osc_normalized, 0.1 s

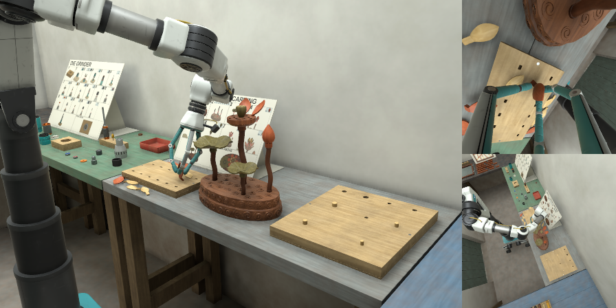R 449 -102 63, -39 4 -92, -92 -1 39, 15, tips 0 -24 199, 8 5 199, -8 4 199. Base. Camera -303 -1208 543, 63 71 -31, 74 -68 -4

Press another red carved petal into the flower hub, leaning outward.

[0.002, -0.001, 0.007, -0.010, -0.073, -0.016, 0.83, 0.000, 0.000, 0.000, 0.000, 0.000, 0.000, 0.000, 0.000, 0.000, 0.000, 0.000, 0.000]
